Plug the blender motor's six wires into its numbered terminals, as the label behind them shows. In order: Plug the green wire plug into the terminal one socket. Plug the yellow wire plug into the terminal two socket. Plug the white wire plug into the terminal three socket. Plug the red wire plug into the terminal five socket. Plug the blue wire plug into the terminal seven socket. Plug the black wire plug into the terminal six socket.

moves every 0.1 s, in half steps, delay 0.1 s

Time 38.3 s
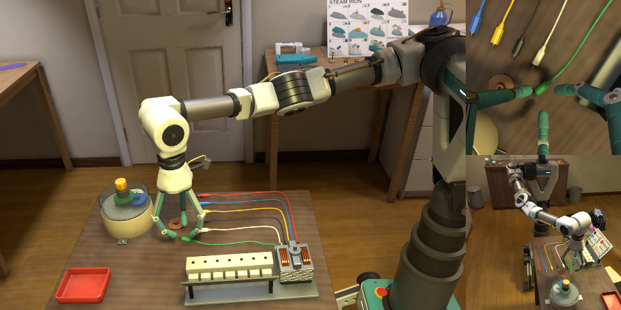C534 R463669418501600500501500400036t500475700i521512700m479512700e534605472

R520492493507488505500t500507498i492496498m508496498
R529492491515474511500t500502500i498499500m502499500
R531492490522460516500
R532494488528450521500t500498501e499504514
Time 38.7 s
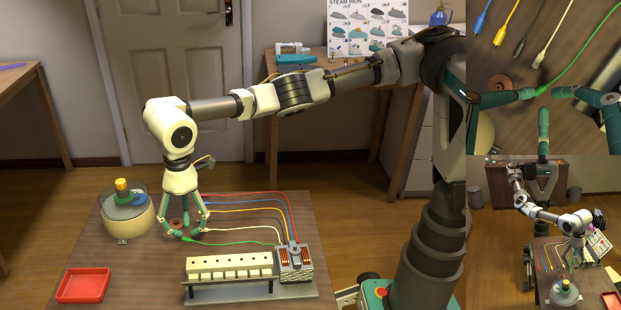C534 R466668417496600505510505401027t500480699i517510699m483510699e534606474

R532496488534442524500
R531498490535440525500e497488521
R529500491535438525500e495482525
R528500492535438525500
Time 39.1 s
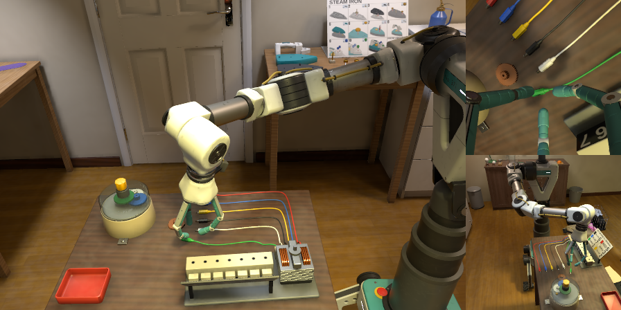C534 R469667417478596519540527412030t500478700i518511700m482511699e534607477

R525504495535438525500
R523506496535438525500
R521508497534438524500
R519510497532442522500
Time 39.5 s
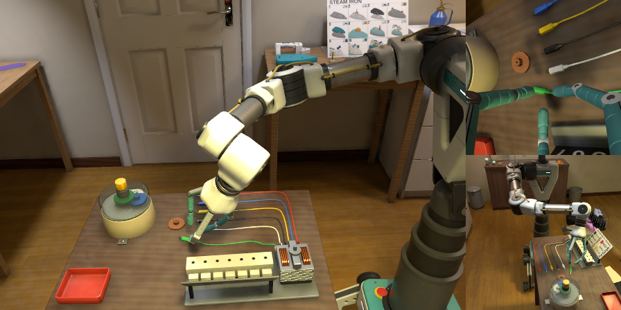C534 R472668416455585525562551440030t500478700i518511700m482511699e533604482

R517510498530448519500
R511508498526456518500
R510508499520464514500
R507508499513476510500
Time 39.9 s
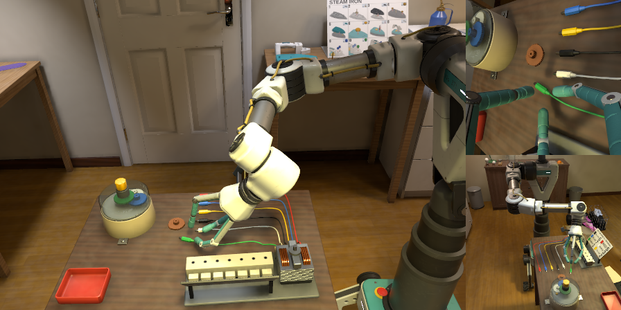C534 R473669416437575523568567470030t500478700i518511700m482511699e532603487

R506508498508484506500
R503504497
hold
hold
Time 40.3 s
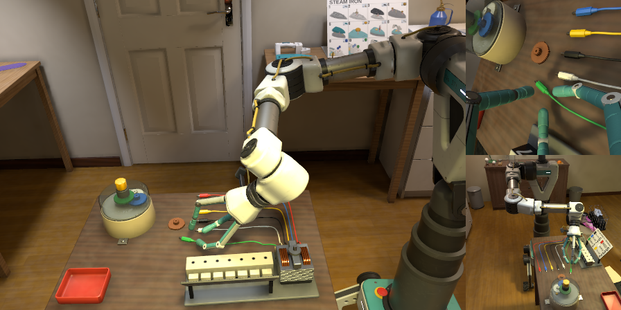C534 R473670416432571520568570480030t500478700i518511700m482511699e532602489

hold
R484514503t500503499i497498499m503498499
R470528508501502502500t500509497i489494496m511494496
R468542509t500503499i497498499m503498499
R478542505t500508498i490494497m509494497
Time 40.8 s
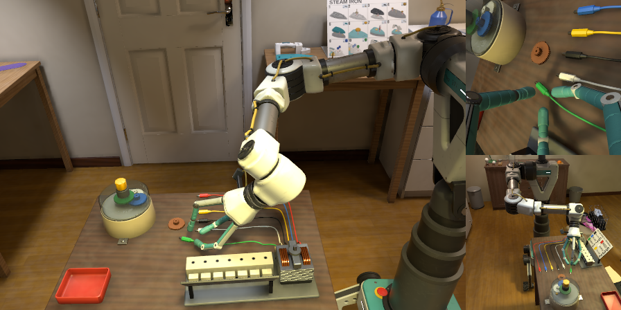C534 R471672417433571520568570480022t500482698i515509698m485508698e533603489

R490528501t500496502i505503503m494503503
R497514500i505503502
Ri509506503m492506503
Ri509507503m492507503
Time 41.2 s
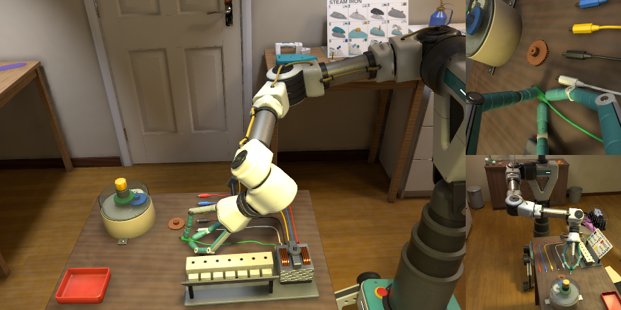C534 R468677418432570521567571480015t500482699i511504697m489504697e533606488

Ri510508503m491508503
Rt500487500i484493495m516493495
Rt500485501i480492492m520492492
Rt500485501
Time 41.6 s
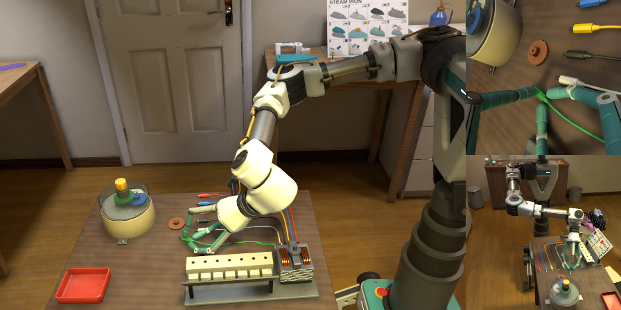C534 R468677417432570521567571480018t500478700i512504697m489504697e533606488

Rt500485500i486498494m514498494
Rt500487499i487500495m513501495
Ri488500496
hold
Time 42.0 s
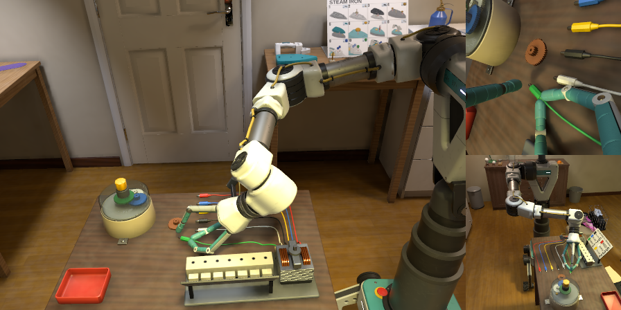C534 R468678418432571521568571480026t500455700i507500695m494500695e533606488

hold
hold
hold
R503486497
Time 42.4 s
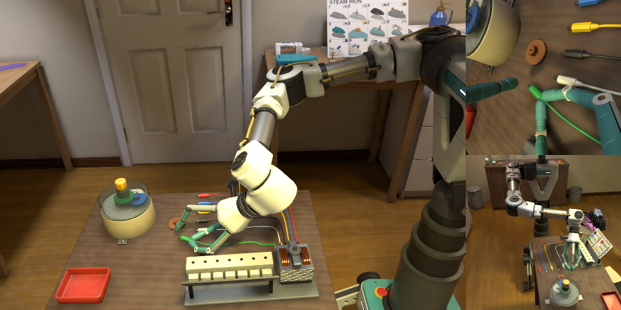C534 R468678418432571521568571480027t500453699i507500695m494500695e533606488

R503474497
R509448495499502498500
R518428493493504495500
R529412488478516484500
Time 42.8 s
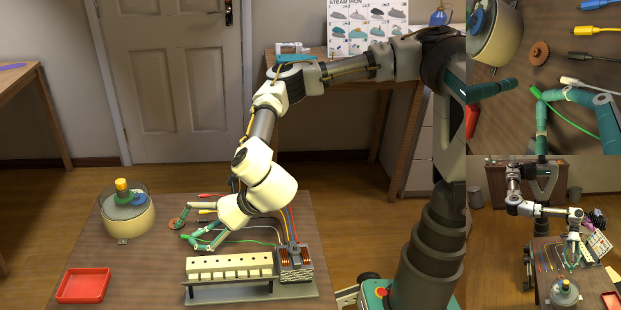C534 R468673417433571521568570479027t500453699i507500695m494500695e533603489

R538410486464526473500
R541418486453536464500
R542430488449538459500
R545442485445540458500
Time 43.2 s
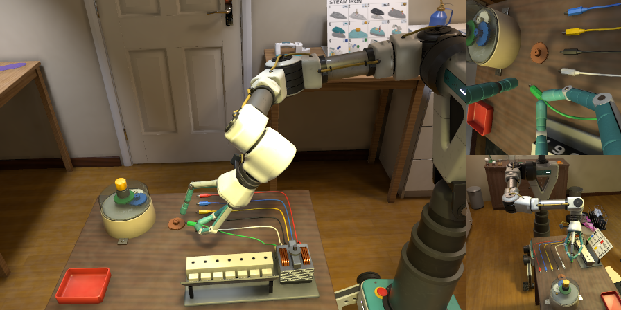C534 R474661415445582515572556460027t500453699i507500695m494500695e532600492

R548450485445540458500
R551456485445540458500
R552460484445540458500
R555468484445540458500
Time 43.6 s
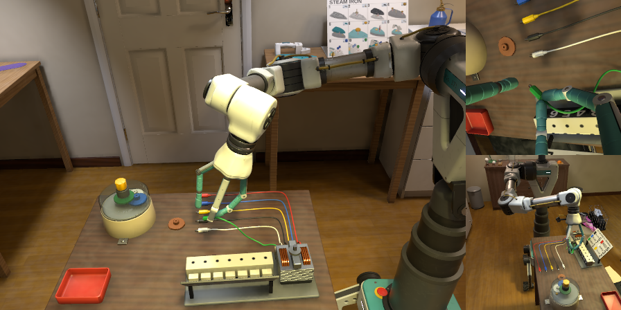C534 R484653412469595496569520430027t500453699i507500695m494500695e533604497

R555474484445540458500
R555482484445540458500
R552488484446538459500
R549496484449536459500
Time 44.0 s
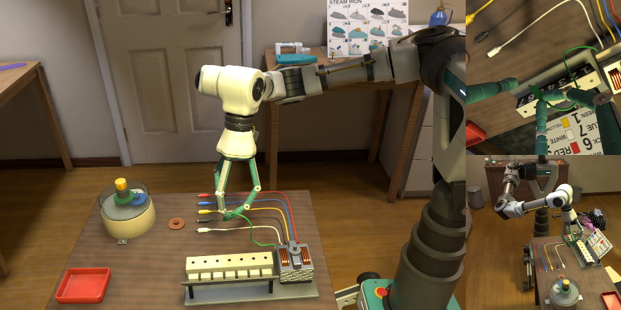C534 R495648407491594466546474415027t500453699i507500695m494500695e538618505

R547500484452536462500
R542506485454532465500
R539510485458530470500
R538518483465524475500
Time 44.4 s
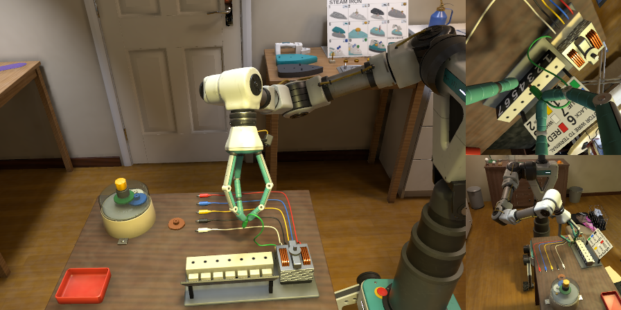C534 R504647403501581442520443420027t500453699i507500695m494500695e547632511

R538524480473520478500
R533532477483512486500
R524534479
R514530483
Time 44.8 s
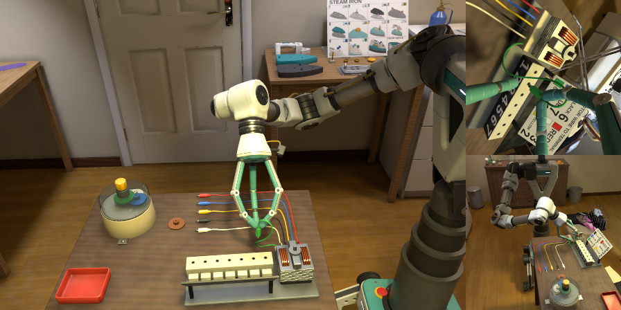C534 R509650400503572431504430428027t500453699i507500695m494500695e553641513

R508522488
R505512493
hold
hold
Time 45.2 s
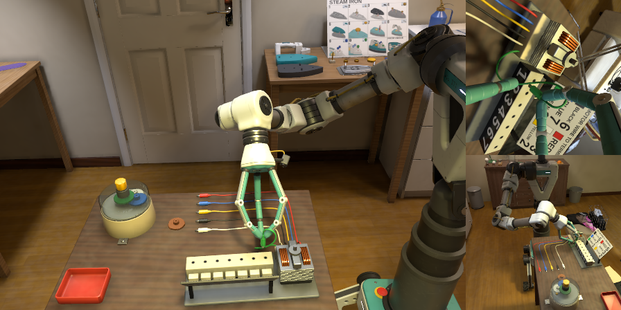C534 R511655398504571429503429429027t500453699i507500695m494500695e555644513

hold
R496498498496500495500
R490496495493500492500
R489496491493500492500
R494496484
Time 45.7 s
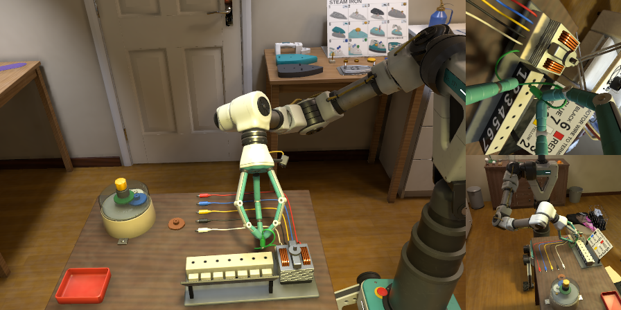C534 R510655398505570428502428430027t500453699i507500695m494500695e555644513

R501500483
R507500481
R510502487
R512502490
